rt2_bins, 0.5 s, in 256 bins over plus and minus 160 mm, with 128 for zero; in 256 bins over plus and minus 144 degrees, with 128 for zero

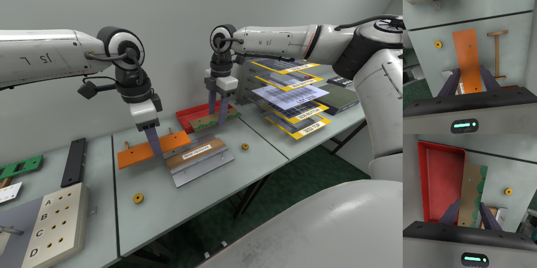R 514 -283 79, -1 1 -100, -100 -3 1, 59. L 458 -28 88, 1 0 -100, 100 4 1, 59. Base. Camera 144 -36 402, 65 -32 -69, -44 -90 0

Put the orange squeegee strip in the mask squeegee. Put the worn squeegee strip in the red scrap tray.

0 195 122 122 128 128 128 148 64 86 128 128 128 129 149 128 128 128
